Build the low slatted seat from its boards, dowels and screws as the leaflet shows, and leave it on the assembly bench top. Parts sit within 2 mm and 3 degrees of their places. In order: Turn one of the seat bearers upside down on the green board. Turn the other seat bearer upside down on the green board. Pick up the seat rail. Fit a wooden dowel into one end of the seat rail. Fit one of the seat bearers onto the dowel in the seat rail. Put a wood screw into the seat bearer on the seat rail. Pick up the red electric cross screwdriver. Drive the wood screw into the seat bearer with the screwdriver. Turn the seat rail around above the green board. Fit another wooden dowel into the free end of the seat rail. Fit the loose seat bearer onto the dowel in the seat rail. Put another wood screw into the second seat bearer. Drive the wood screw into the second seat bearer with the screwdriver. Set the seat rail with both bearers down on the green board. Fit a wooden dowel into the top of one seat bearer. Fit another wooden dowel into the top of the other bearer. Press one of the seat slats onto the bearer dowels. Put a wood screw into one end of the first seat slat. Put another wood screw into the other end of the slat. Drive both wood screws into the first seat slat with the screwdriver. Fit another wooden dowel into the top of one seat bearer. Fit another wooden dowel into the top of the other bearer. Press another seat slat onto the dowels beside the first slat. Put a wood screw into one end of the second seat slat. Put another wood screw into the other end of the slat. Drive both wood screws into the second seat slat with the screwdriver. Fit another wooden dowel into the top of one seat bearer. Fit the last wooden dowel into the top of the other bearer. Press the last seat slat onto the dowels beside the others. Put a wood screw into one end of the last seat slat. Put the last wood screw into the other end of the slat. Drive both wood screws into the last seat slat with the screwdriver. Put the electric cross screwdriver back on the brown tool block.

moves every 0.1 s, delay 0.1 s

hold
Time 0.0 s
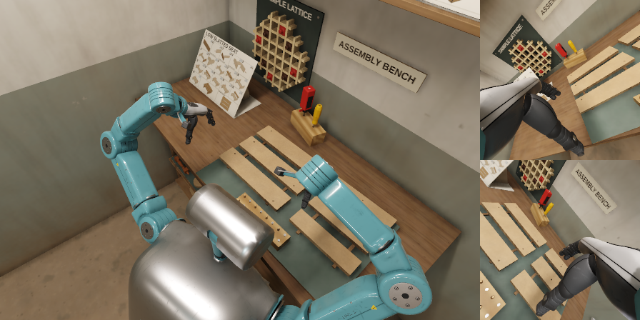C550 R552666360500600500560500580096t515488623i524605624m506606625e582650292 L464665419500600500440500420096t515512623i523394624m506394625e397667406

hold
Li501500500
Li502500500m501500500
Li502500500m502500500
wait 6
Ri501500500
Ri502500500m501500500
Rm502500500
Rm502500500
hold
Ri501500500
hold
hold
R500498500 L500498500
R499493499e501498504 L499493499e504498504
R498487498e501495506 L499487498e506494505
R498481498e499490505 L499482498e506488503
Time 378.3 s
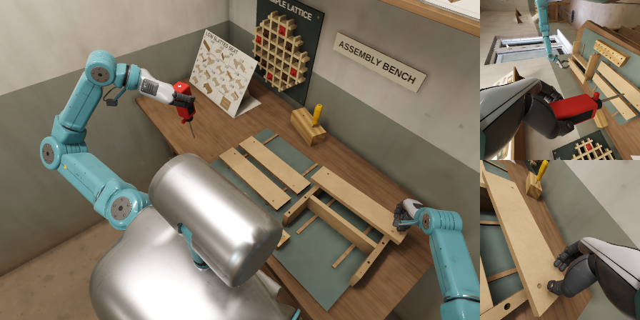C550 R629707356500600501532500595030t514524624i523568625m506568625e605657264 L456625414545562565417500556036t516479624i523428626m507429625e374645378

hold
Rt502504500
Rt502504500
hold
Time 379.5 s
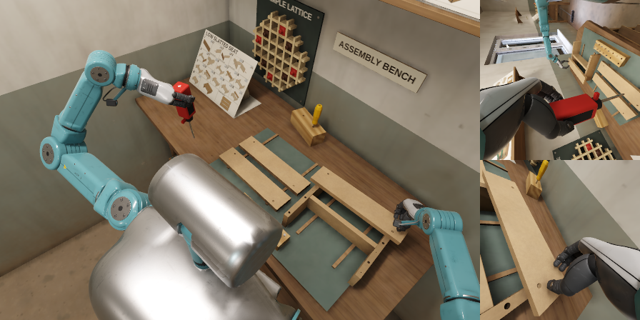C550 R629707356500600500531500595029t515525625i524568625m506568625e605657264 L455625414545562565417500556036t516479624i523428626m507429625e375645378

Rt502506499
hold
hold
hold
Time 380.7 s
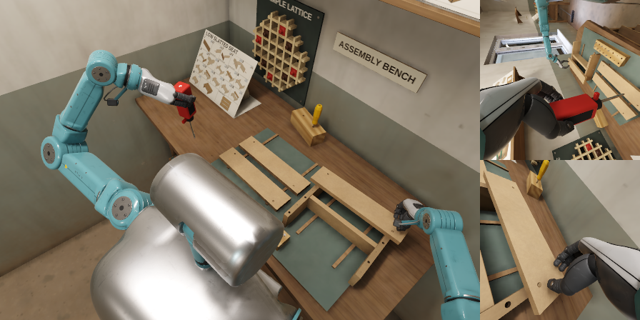C550 R629707356500600500531501595026t516528624i524569625m506568625e605657263 L456625414544562565417500556036t516479624i523428626m507429625e375646378

R500491500t499498500
Rt498495501i500499500
R500500500t498495501
Rt499496500
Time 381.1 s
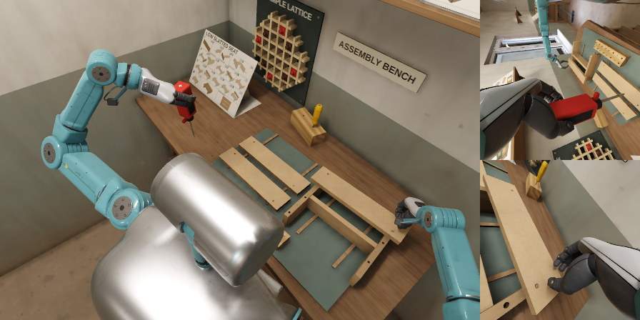C550 R629704356500600500531500595026t516528624i524569626m506568626e605656263 L456625414544562565417500556036t516479624i523428626m507429625e375645378

Rt499498500
hold
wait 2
R500502499
hold
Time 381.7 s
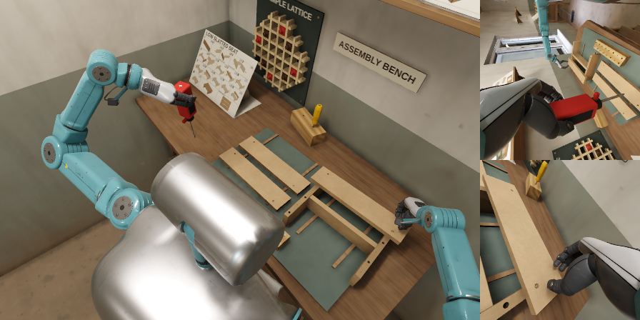C550 R629704356500600500531500595028t515525625i524568625m506568626e605656263 L456625414544562565417500556036t516479624i523428626m507429625e375645378

R500501500
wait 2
R500491500t500506500i500495500m500494500
R500484500t501510498i499495499m500495498
R500487499t500502500i500498500m500498500
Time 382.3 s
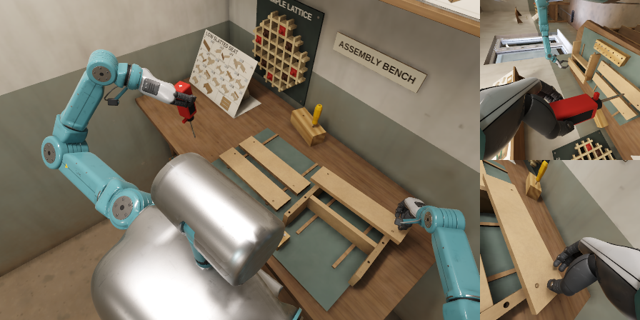C550 R629703356500600500531500595026t515526625i524567626m506567626e605656263 L456625414544562565417500556036t516479624i523428626m507429625e375645378

Rt500505498i500497499m500497499
Rt501517494i499491497m500491497
R500500500t500503499i500498499m500498499
Rt501511497i499495499m500495498
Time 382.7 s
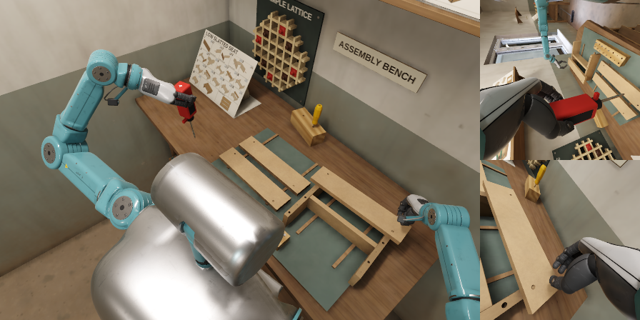C550 R629700356500600500531500595008t516537622i523560624m506560624e605654263 L456625414544562565417500556036t516479624i523428626m507429625e375645378

Rt499489504i501504502m500505502
Ri501504502m500504502
Rt499485504i501511503m500501500
Rt499479503i498522503m499487486
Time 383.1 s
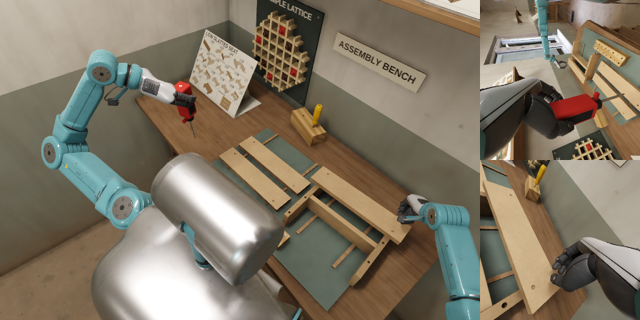C550 R629700356500600500531500595012t515535624i524561625m506562624e605654263 L456625414544562565417500556036t516479624i523428626m507429625e375645378

Rt500467501i497533501m499480467
Rt501464498i494532497m499486457
Rt501474496i494521495m501496468
Ri495510497
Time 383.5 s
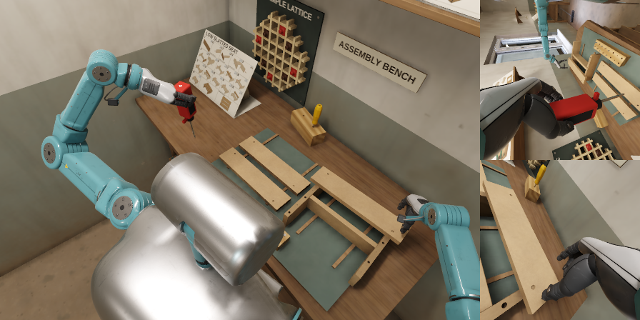C550 R629700356500600500531500595053t515501626i521595627m505542591e605654263 L456625414544562565417500556036t516479624i523428626m507429625e375645378

Rm501501495
hold
hold
R486501503500499500500t500508502i500498501
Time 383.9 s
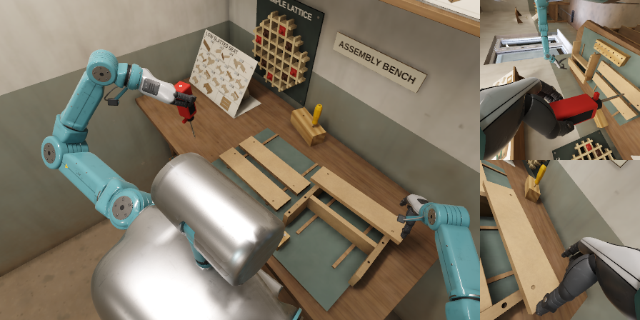C550 R629700356500600500531500595071t515488623i516606624m506543575e605654263 L456625414544562565417500556036t516479624i523428626m507429625e375645378

R470501505500498500500t500514502i500492502
R457500507500497500500t500515500i500489502e500498498
R451499508500496500500t500511495i500489500e500497502
R445498510500496500500t499509489e500498507
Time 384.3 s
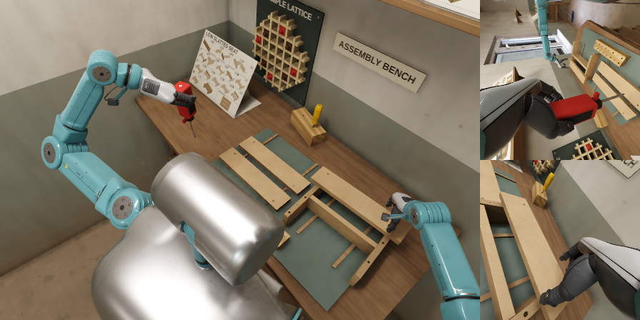C550 R616700358500600500528500596050t516503624i516593627m506543575e605654262 L456625414544562565417500556036t516479624i523428626m507429625e375645378

R441498511500496501500t500511484i499497497e499499512
R439497511500496501500t501510487i500494489
R439495510500496500500t501512492i500489482
R440496510500496500500t501510497i501490485
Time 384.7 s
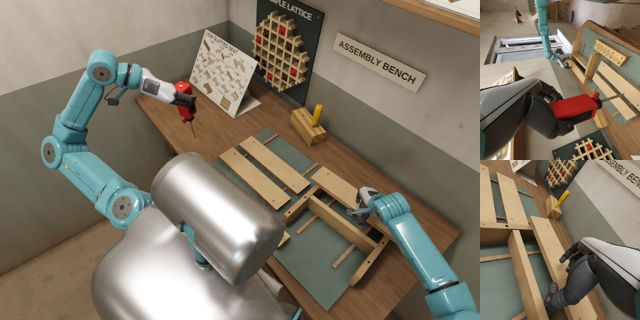C550 R591699363500600500523500597032t516517608i515583619m506543575e604654267 L456625414544562565417500556036t516479624i523428626m507429625e374645378

R441495511500496500500t501511499i501491492
R440496511500496501500t501508500i501490499e492498534
R440497511500496501500i502488500e490498536
R440500510500495500500i500495500e486500539
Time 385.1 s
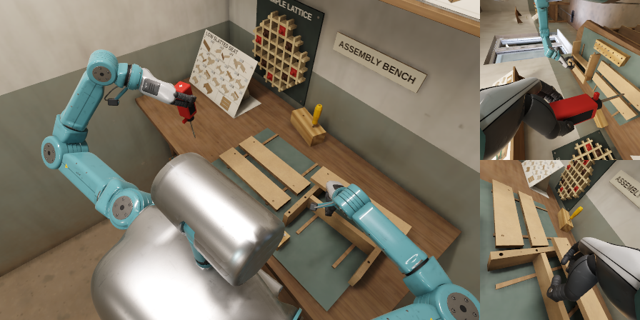C550 R566697367500600500517500598013t517529607i517570608m506543575e602654279 L456625414544562565417500556036t516479624i523428626m507429625e375645378

R440502510500495500500t500497500i501495500e482503540
R440505510500495500500t500498500i500497500e478504541
R440508510500495500500t500501500e475505541
R444514510500495500500t500500499i500498499e473508538
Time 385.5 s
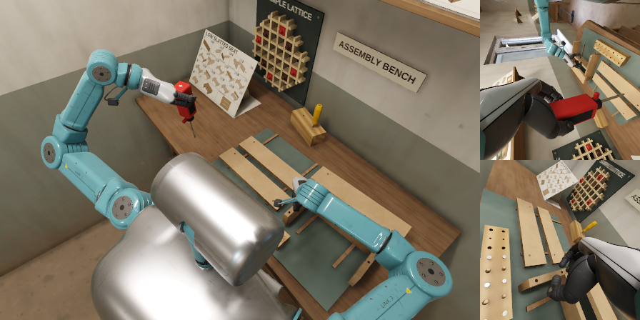C550 R541698371500600500511500599011t518528607i518564608m506543575e595655296 L456625414544562565417500556036t516479624i523428626m507429625e375645378

R449519509500495501500t500507497i501492496m500500498e473512533
R457523507500496501500t500501499i500498499m500500499
R466525505500497500500t501506498i501495498m500500498
R479527503500498500500t500499502i499504502m500500501
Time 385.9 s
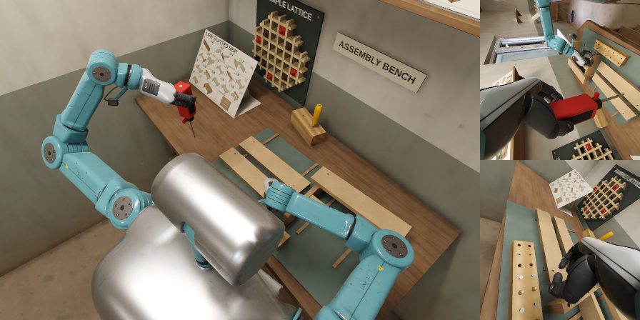C550 R521707375500600500505500600004t518532605i518559606m506543573e584659310 L456625414544562565417500556036t516479624i523428626m507429625e375646378

R490526501
R498517500
R500506500
Rt500499500
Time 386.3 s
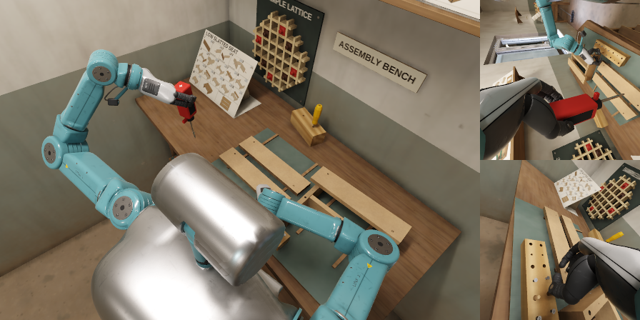C550 R517715375500600500503500600006t518532607i518563608m506543574e579665313 L456625414544562565417500556036t516479624i523428626m507429625e375646378

hold
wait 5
R501499500
hold
hold
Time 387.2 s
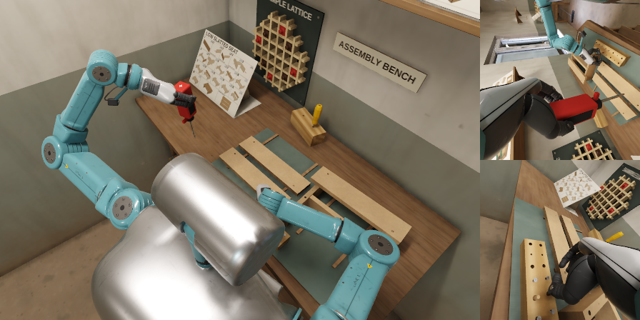C550 R517715375500600500503500600007t518531607i518563608m506543574e579665312 L456625414544562565417500556036t516479624i523428626m507429625e375646378

hold
R501511500
R503521501
R503525501
R502522500e499509497
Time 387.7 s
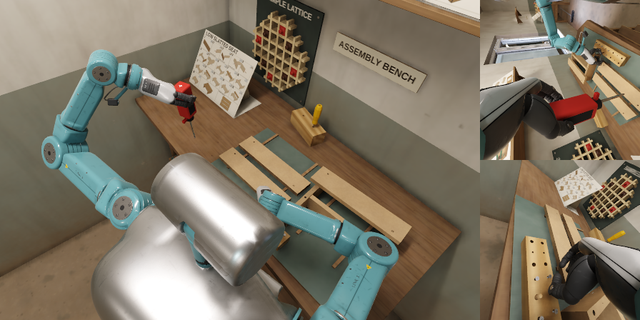C550 R517719376500600500503500600007t518531607i518563608m506543574e579668312 L456625414544562565417500556036t516479624i523428626m507429625e375646378

R500517500
R500512500
R500507500
hold
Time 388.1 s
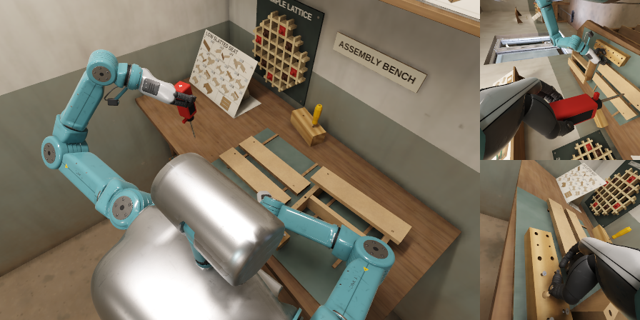C550 R518727376500600500503500600007t517531607i518563608m506543574e579671311 L456625414544562565417500556036t516479624i523428626m507429625e375645378

R500501499
hold
hold
hold
